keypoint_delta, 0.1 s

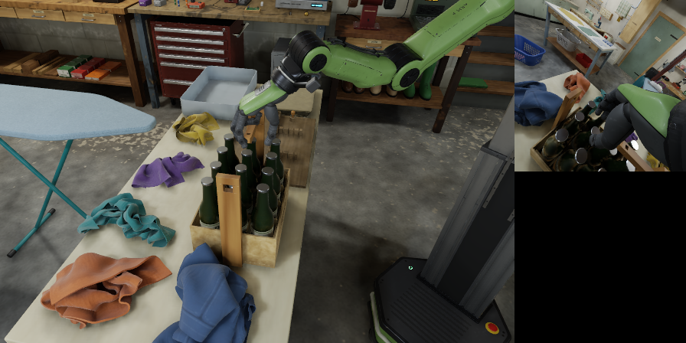R 0 435 674, -1 100 -5, -100 -2 -6, 38, tips 15 20 124, 24 73 126, 7 73 126, -10 40 66. Base. Camera 773, 0 61 79, 100 -1 0

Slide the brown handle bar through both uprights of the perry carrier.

R492505542506500505497501515t501501501i500500500m500500500r500500499 B500500500
